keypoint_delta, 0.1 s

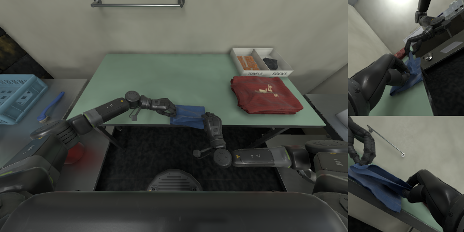R 160 528 332, -9 61 79, -7 -79 61, 0, tips 15 46 121, 20 58 126, 4 54 125, -13 51 122, -28 53 109. L -9 534 356, 58 81 -6, -81 58 2, 0, tips 16 -47 122, 20 -59 126, 4 -53 125, -13 -51 121, -27 -53 110. Base. Head 0 54. Camera 575, 0 83 55, 100 0 0

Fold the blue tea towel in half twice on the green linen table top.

R503517487493482515493480511t504520490i500483493m500494497r500500500l500500500 L501505493497502502498502500t502479489i500517493m501506497r500499500l500499500 B500500500 E499500
